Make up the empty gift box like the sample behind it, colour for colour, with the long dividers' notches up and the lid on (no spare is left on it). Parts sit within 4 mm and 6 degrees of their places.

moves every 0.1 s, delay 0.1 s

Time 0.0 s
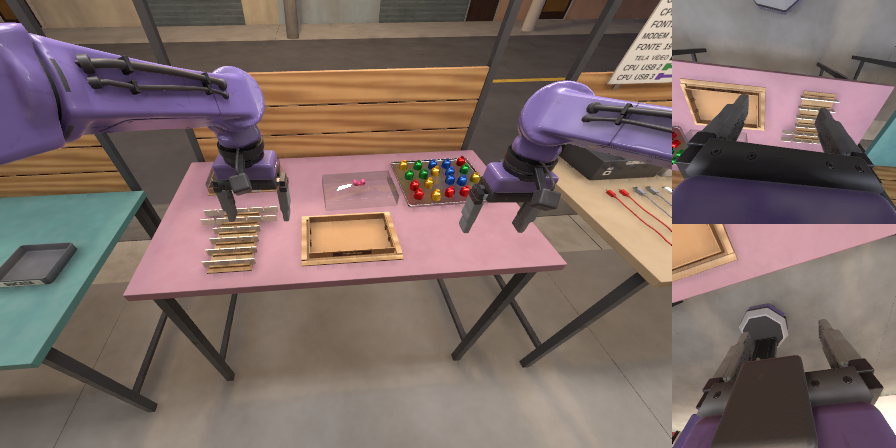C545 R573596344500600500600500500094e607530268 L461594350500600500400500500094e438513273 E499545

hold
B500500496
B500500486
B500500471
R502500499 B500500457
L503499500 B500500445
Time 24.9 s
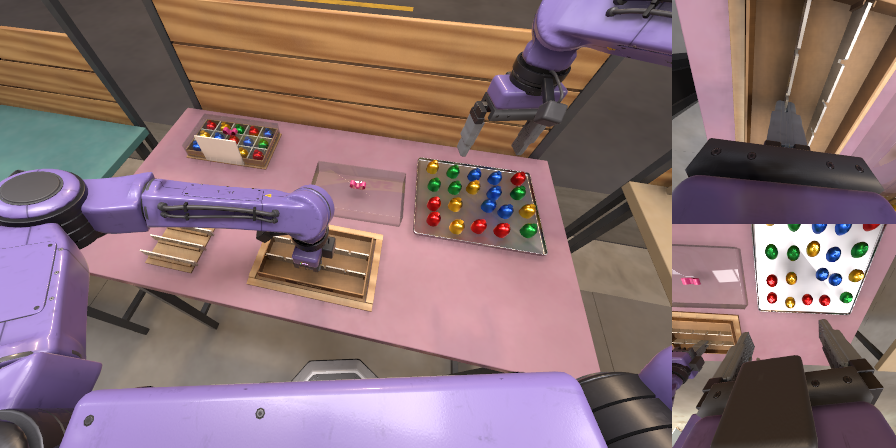C558 R570592349500600500600500503094e606526274 L486649316500600500522500597002e405575303 E498558

hold
hold
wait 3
L500500500
hold
L499493500e498500499
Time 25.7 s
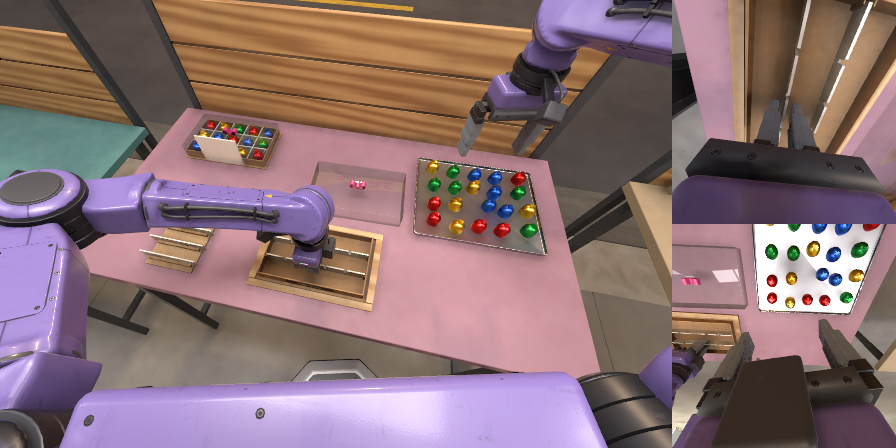C558 R570592349500600500600500503094e606526274 L486649316500600500522500597017e405575303 E498558

L498481501e495494498
L488471505
L473468513
L458473519
L448482523e463494475
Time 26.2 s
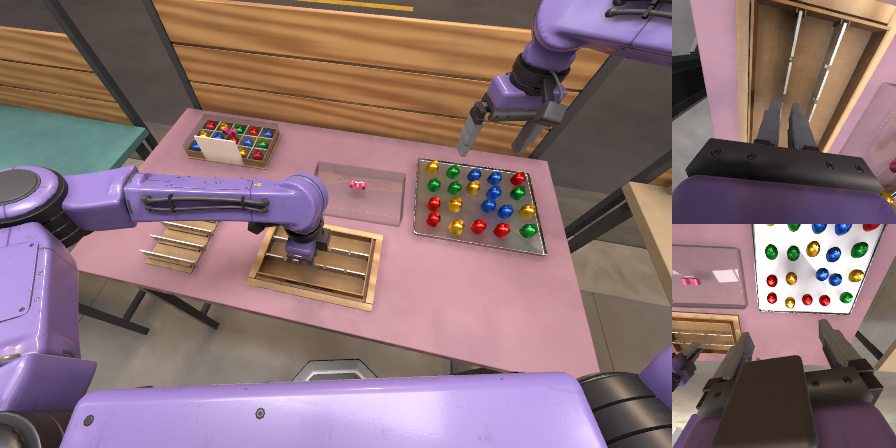C558 R570592349500600500600500503094e605526274 L480639318500600501522499597017e398570299 E498558

L443490525e461500471
L442495526e465505471
L442498526
L443499526
L442500525
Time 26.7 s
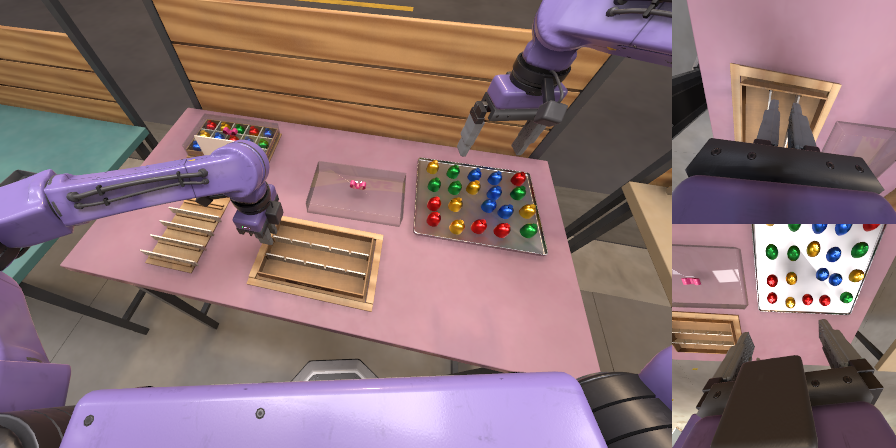C558 R570592349500600500600500503094e606526274 L456635330501600500522500597017e383571286 E498558

L442500526e481503477
L442501526e484505480
L442501526e488504483
L443502525e491502486
L443504525e494504489
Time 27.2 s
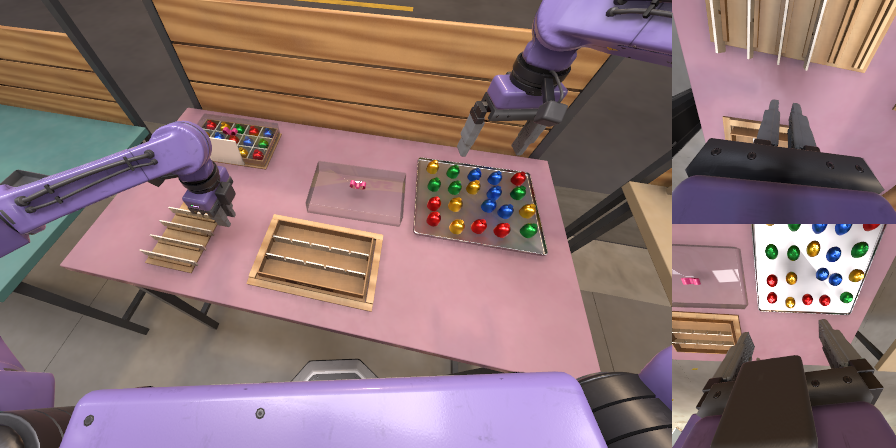C558 R570592349500600500600500503094e606526274 L430635341500600500522500597017e376571277 E498558

L447507523
L454511521
L465514516
L478515510
L489512505
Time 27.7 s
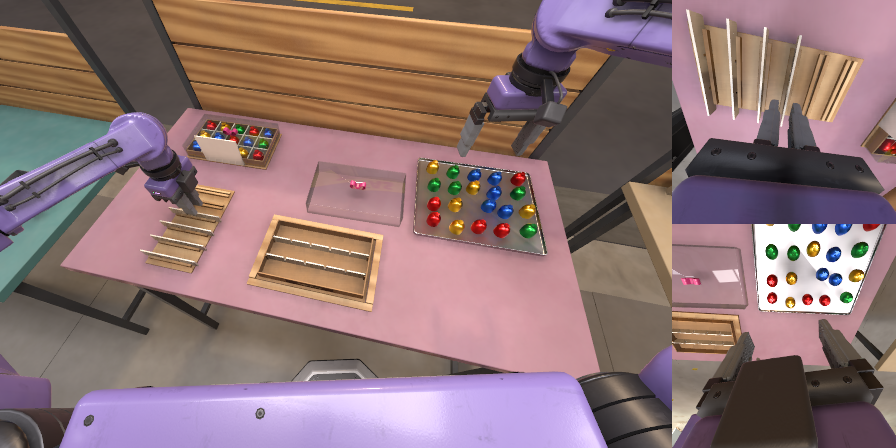C558 R570592349500600500600500503094e606526274 L409640351500600500522500597017e374574275 E498558

L496507502
hold
hold
hold
L500507500
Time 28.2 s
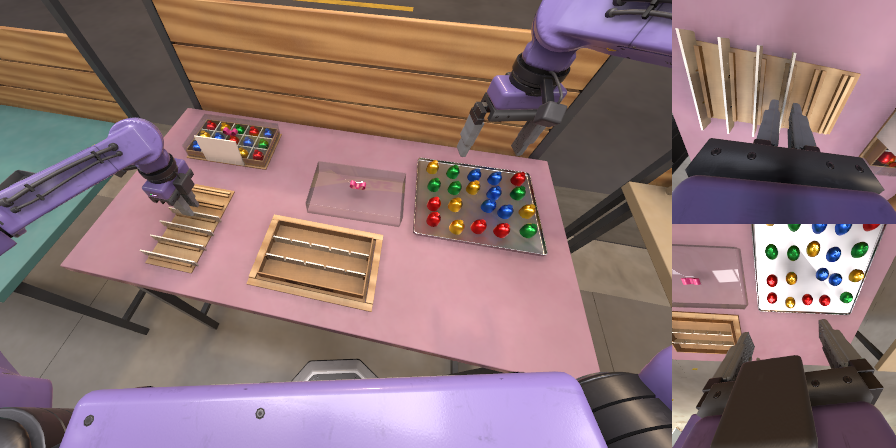C558 R570592349500600500600500503094e606526274 L407643351500600500522500597017e374574275 E498558

L500514500
L500517500
L500514500
L500508500
hold
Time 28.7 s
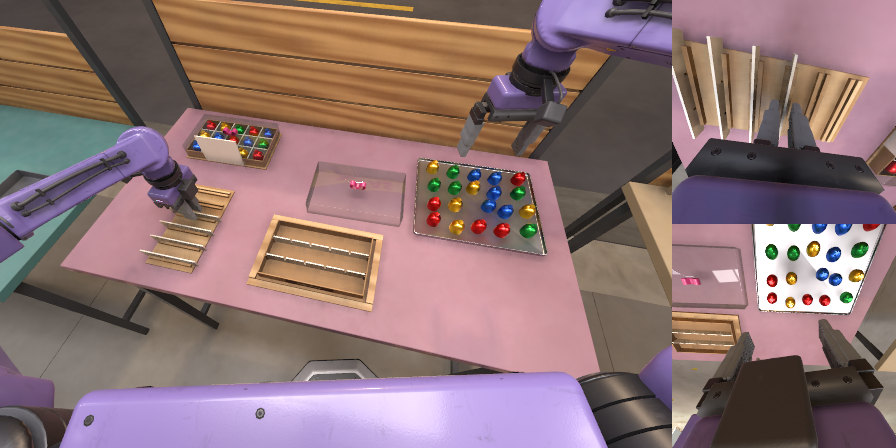C558 R570592349500600500600500503094e606526274 L407648351500600500522500597017e375576276 E498558

hold
hold
L500500500499500500483
hold
hold
hold
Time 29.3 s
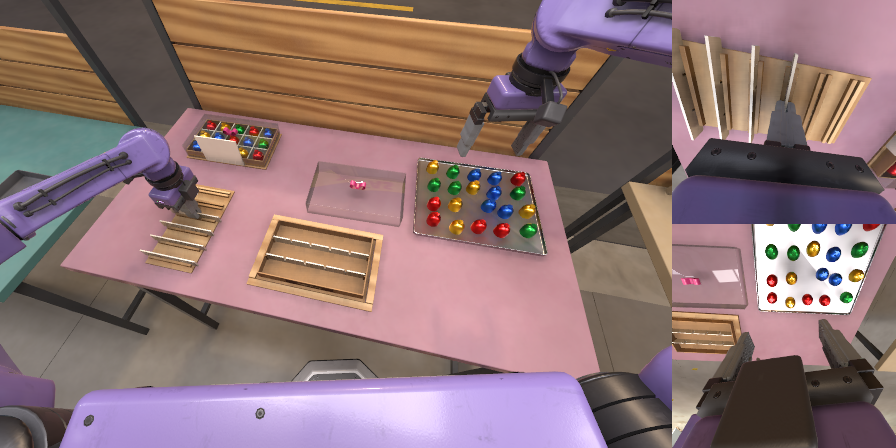C558 R570592349500600500600500503094e606526274 L407648352500600499522501597002e375576276 E498558

hold
hold
L501486499
L504473498500498500500e497495495
L516464495501491500500
L529467490500484499500
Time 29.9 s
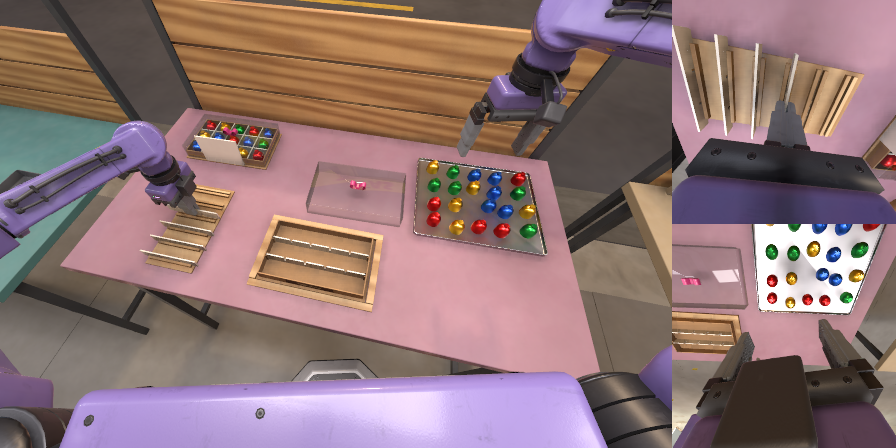C558 R570592349500600500600500503094e606526274 L409641351500600500519500598002e375574275 E498558

L540474486500479499500
L546482484500478499500
L550490483500477499500
L552494483500477499500
L552497482500477499500e510495514
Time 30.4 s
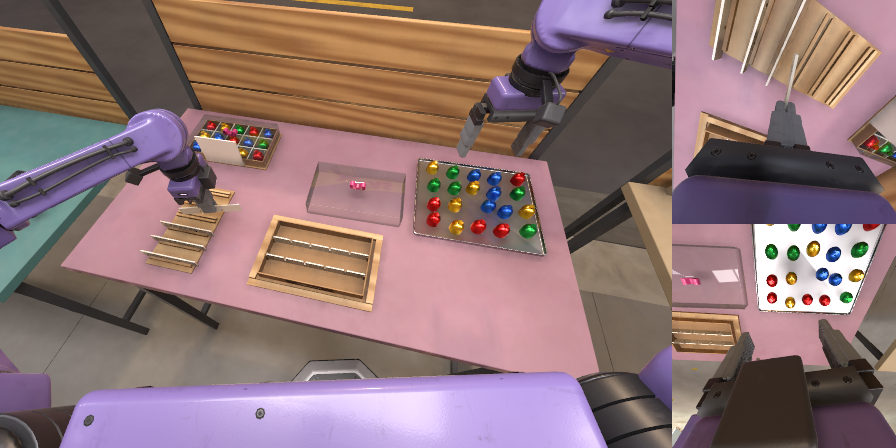C558 R570593349500600500600500503094e606526274 L429633344501600501485499599002e376570278 E498558

L551499482500477499500e512496516
L551500482501477498500e515497518
L551500482501477498500e515494518
L551500482501477498500e518493520
L551499483500477499500e524492524
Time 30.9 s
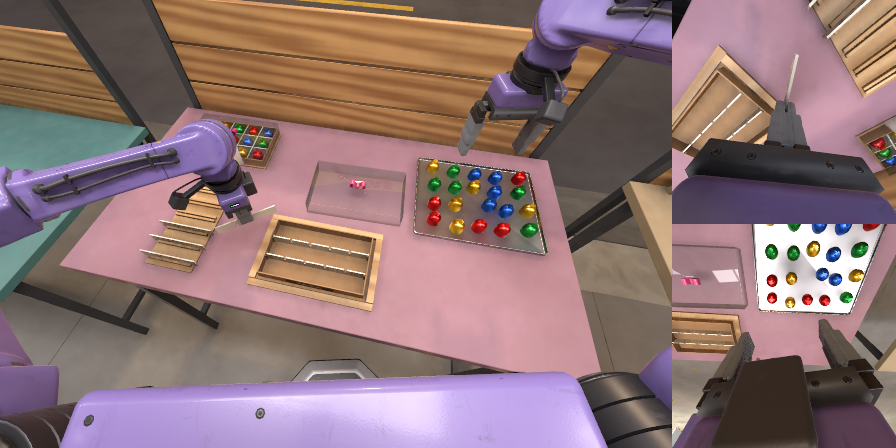C558 R570592349500600500600500503094e606526274 L452633336502600503452498587002e383567286 E498558

L551500483500477499500e526491524
L552500482500477499500e528492524
L552500482501477498500
L551499482501477498500
L551501482501477498500
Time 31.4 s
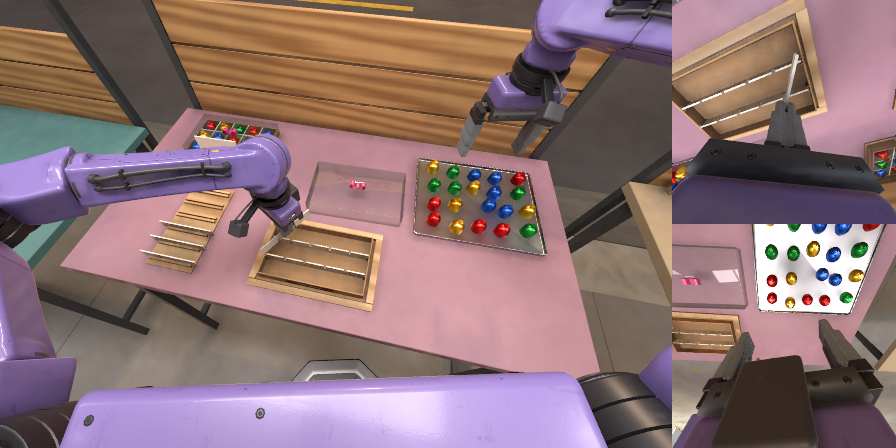C558 R570592349500600500600500503094e606526274 L475633328502600505424499565002e397562297 E498558

L551502482501477499500e541489521
L551503483501477499500e543491519
L550505483501478498500e546495517
L546510484501479498500e544497514
L540514486501481498500e540500511
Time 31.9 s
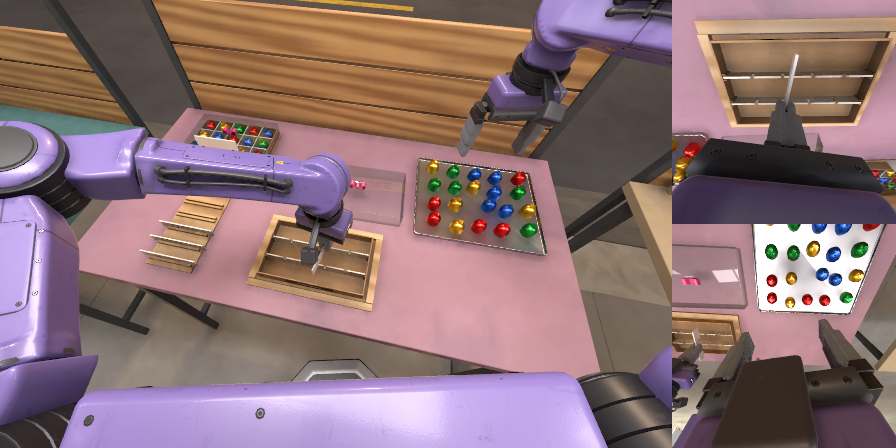C558 R570592349500600500600500503094e606526274 L497635320501600507406499535002e416558305 E498558

L528516490500486499500
L516514494500492499500
L506510498
hold
L500501500
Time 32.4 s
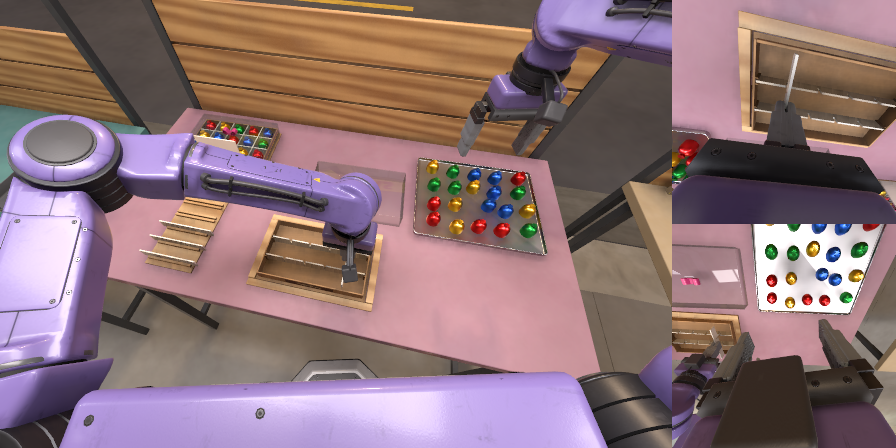C558 R570592349500600500600500503094e606526274 L505640318501600507403500522002e425559308 E498558

hold
hold
L500503500
L499506500
L499508499
L499507498
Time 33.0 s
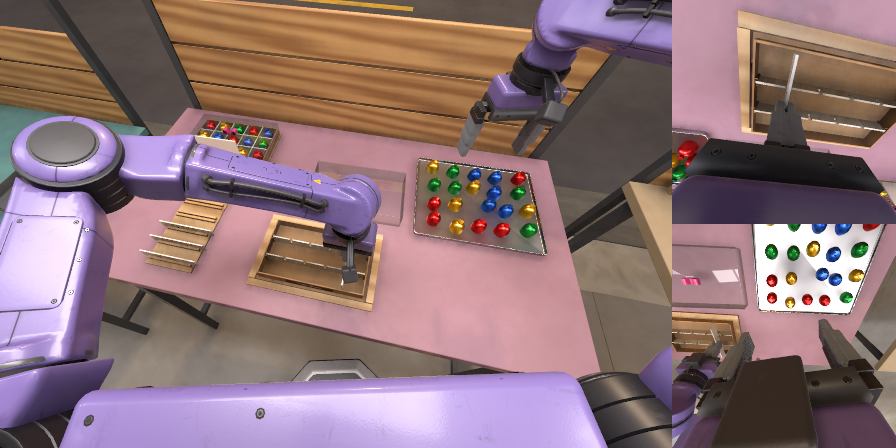C558 R570592349500600500600500503094e606526274 L505641318501600507403500522002e425560308 E498558

L499507498499500500500
L500507499498500500500
L500509500496500501500
L500511501495500501500e503512502
L500513502495499501500e502513502
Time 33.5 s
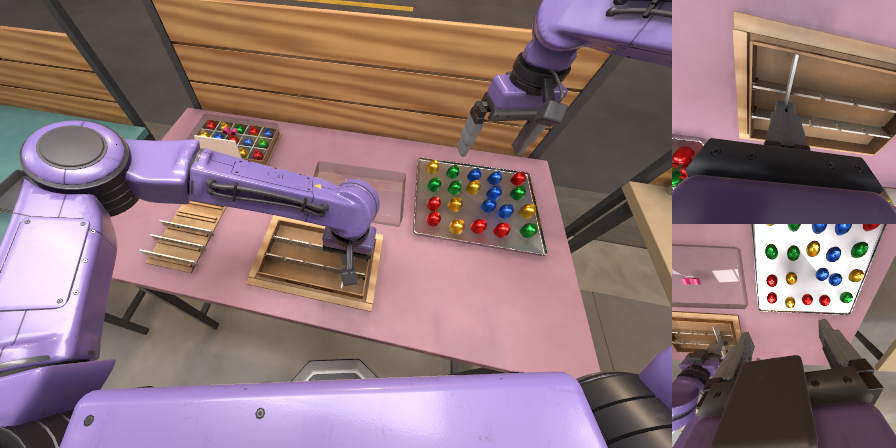C558 R570592349500600500600500503094e606526274 L505645317501600504403500523002e426562308 E498558

L500512501e501510501
Le502507501
L500503500
hold
hold
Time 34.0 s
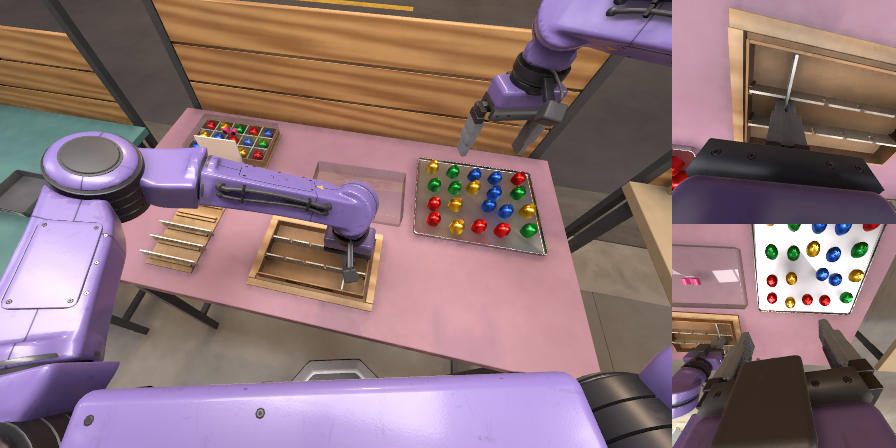C558 R570592349500600500600500503094e606526274 L505649318500600500402500522002e426566309 E498558

hold
L500501500500500500515
hold
hold
hold
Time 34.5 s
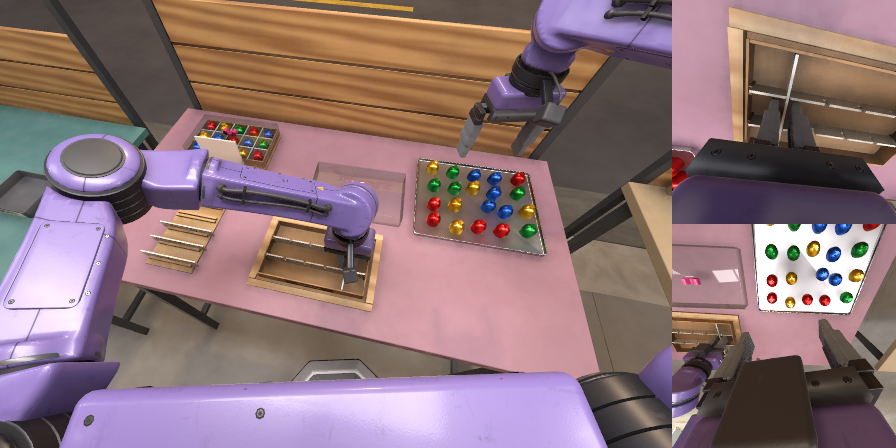C558 R570593349500600500600500503094e606526274 L505649318500600500402500522017e426566309 E498558

L499498500
L498487501500501500500
L494475502500504500500
L482469505500510500500
L469471507500517500500e467489491
L457478509500521500500e455497487
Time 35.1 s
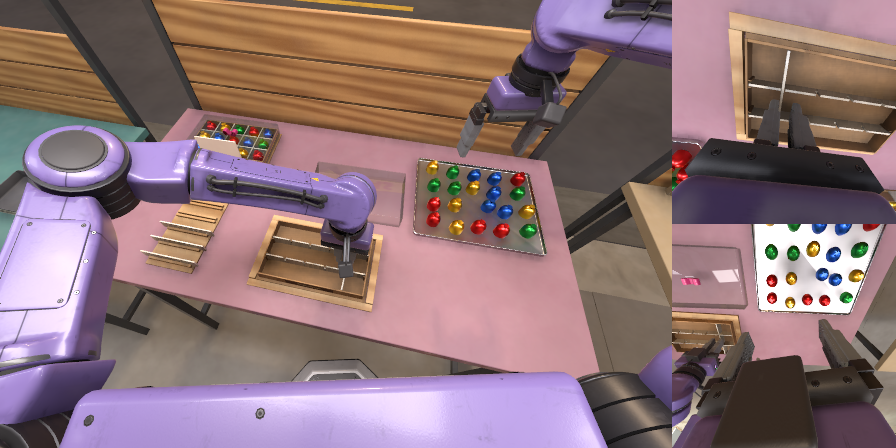C558 R570593349500600500600500503094e605527274 L501641319500600500404500529017e419561307 E498558

L451486511500523500500e454504485
L449492511500523501500e455506483
L448496512500523501500e455508480
L449498511500523501500e458508478
L448500512499523501500e460508476
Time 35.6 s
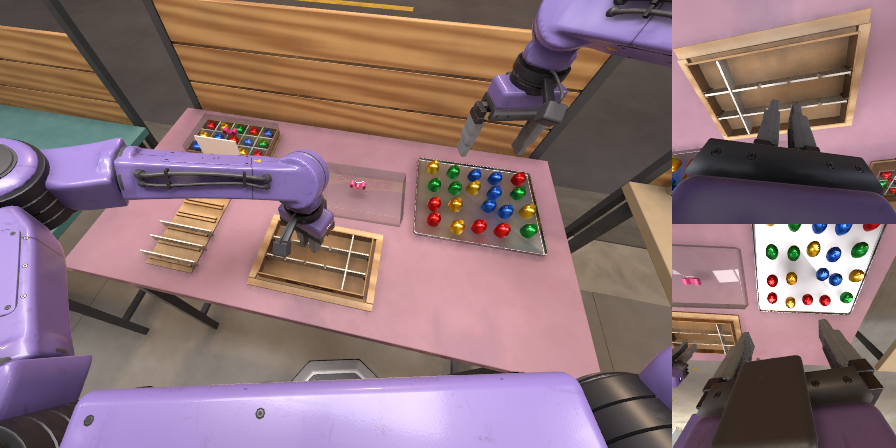C558 R570592349500600500600500503094e606526274 L480635324501600501420500560017e399563299 E498558

L448501512499523501500e463510475
L448501512500522501500e466510474
L448500512500522500500e468509472
L448500511500522500500e469509470
L448500511500523501500e473508471
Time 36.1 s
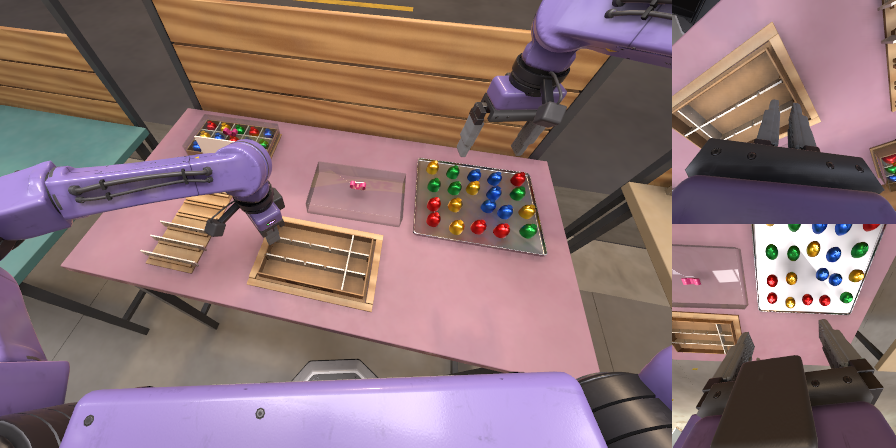C558 R570592349500600500600500503094e606527274 L457635329501600500445500584017e383567287 E498558

L449500512500523501500e477507473
L449501512500523501500e480507474
L449500512500522500500
L449501511500522500500
L449501512500523501500
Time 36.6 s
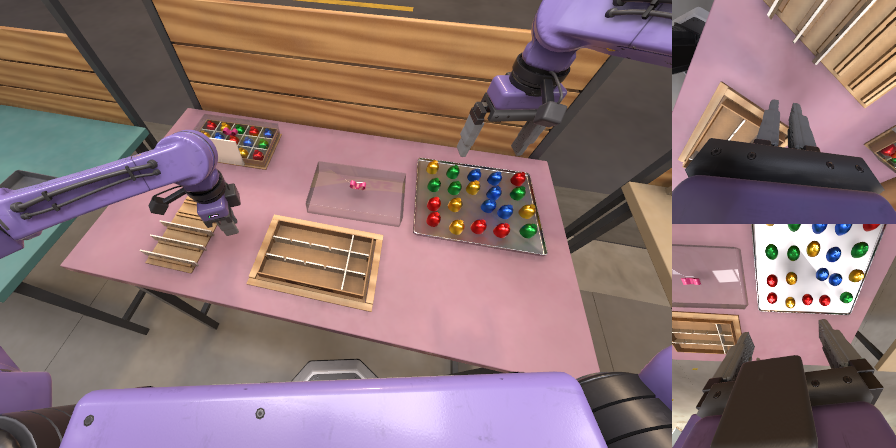C558 R570592349500600500600500503094e606526274 L434635334501600500478500597017e374570274 E498558

L449503512500523501500
L449505512500523501500
L452509511500521500500
L457512509501520500500
L469515507501514500500e497508492
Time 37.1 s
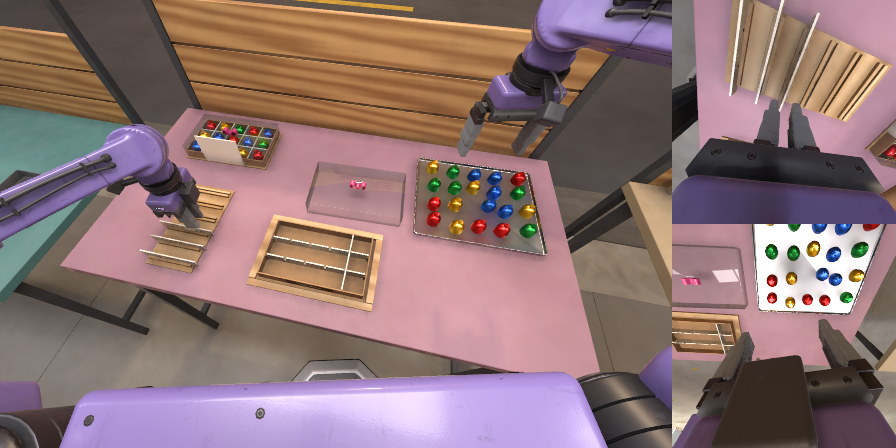C558 R570592349500600500600500503094e606526274 L412638340500600499512501599017e370572267 E498558

L481515504501508501500e498507495
L492510502500503501500e500506499
hold
hold
L500500500
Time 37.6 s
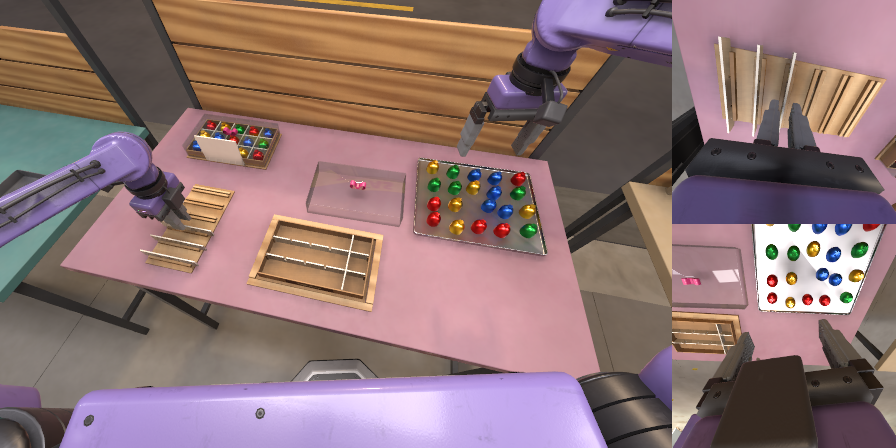C558 R570592349500600500600500503094e606526274 L405643341500600500522500598017e370574266 E498558

hold
L500501500
L500507500
L500514500
L500516500
L500514500
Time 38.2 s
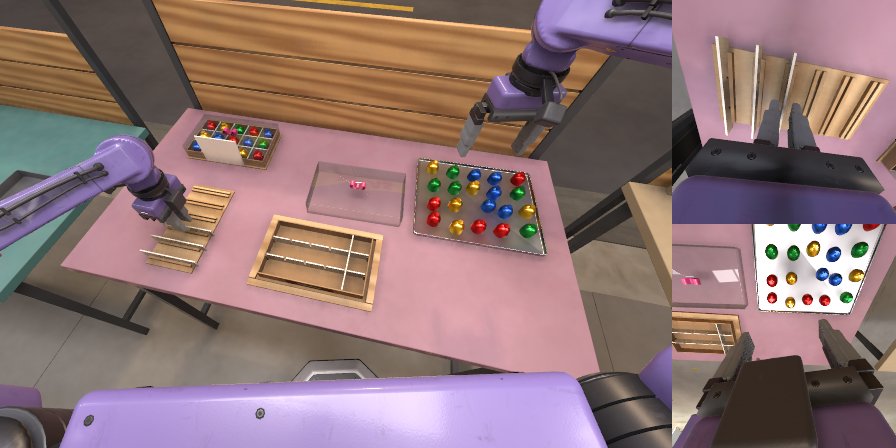C558 R570592349500600500600500503094e606526274 L405646341500600500522500598017e370575267 E498558

hold
hold
hold
L500500500500500500483
hold
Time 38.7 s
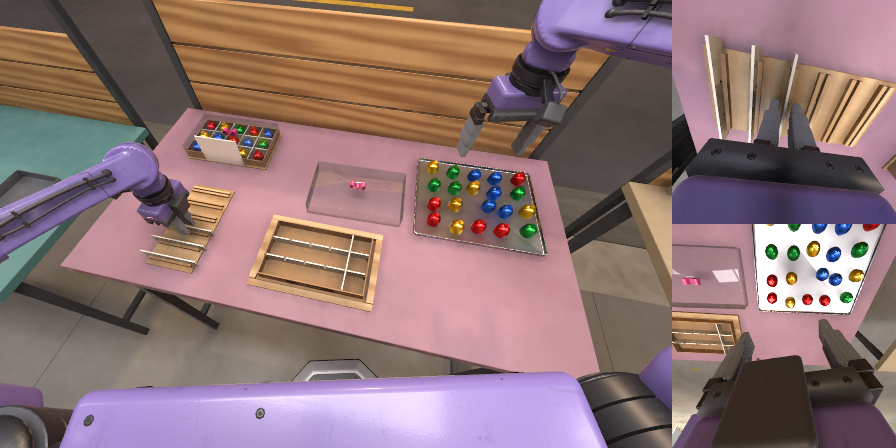C558 R570592349500600500600500503094e606526274 L405648341500600500522500598017e370575267 E498558

hold
hold
hold
hold
L501487499
L504474499500499500500
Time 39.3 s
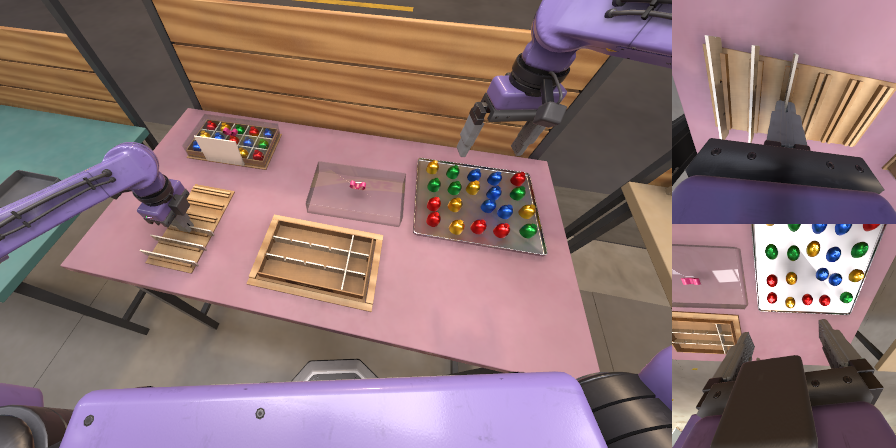C558 R570592349500600500600500503094e606526274 L405648341500600500522500598002e370575267 E498558

L514466497501492499500
L526468494501484499500
L536475491500479499500
L542483490500478499500
L544490489500478499500e506497513
